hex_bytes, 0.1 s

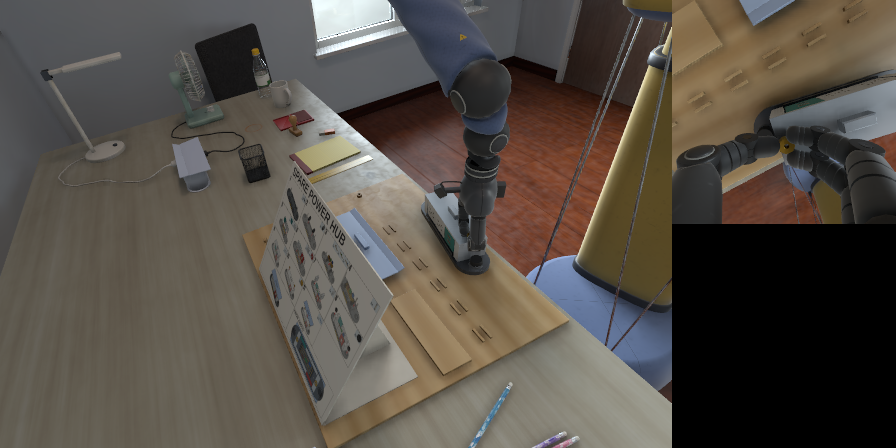R 220 627 638, 1 100 5, 15 -5 99, 7, tips 0 -16 158, 15 11 159, -15 15 160. Camera 707, -9 65 76, 99 13 0

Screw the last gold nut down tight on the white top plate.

8068008007FD7DBA80FFF800800800800800800800800800
